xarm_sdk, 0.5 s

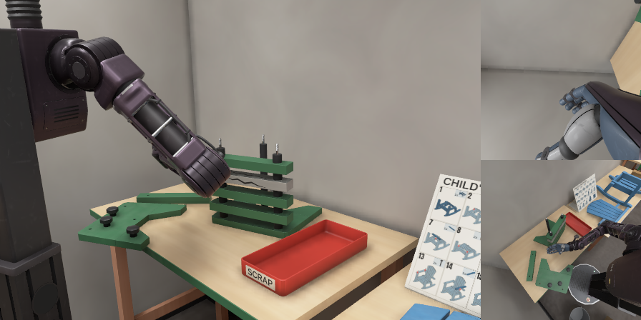R 427 -25 1107, 22 80 56, 94 -2 -34, 74, tips 13 -4 104, 17 82 105, 3 83 105, -11 83 102, -23 83 88. Base. Camera -581 -791 1290, 87 42 -26, 42 -90 -4
arm.set_servo_cartesian([427.3, -25.1, 1107.4, -30.9, -49.1, -67.1])
arm.set_gripper_position(777)
arm.move_thumb(12.7, -3.7, 104.4)
arm.move_index(17.3, 82.5, 105.2)
arm.move_middle(3.4, 82.7, 105.0)
arm.move_ring(-10.9, 83.2, 101.9)
arm.move_little(-23.1, 83.2, 88.3)
base.move(0.0, 0.0, 0.0)

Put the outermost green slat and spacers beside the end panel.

arm.set_servo_cartesian([499.1, -78.5, 1089.7, -163.5, -76.3, 70.3])
arm.move_thumb(12.6, -4.6, 104.3)
arm.move_index(17.3, 82.3, 105.2)
arm.move_middle(3.5, 83.2, 104.9)
arm.move_ring(-10.9, 83.3, 101.9)
arm.move_little(-23.1, 83.2, 88.4)
base.move(-0.2, -0.1, 0.0)
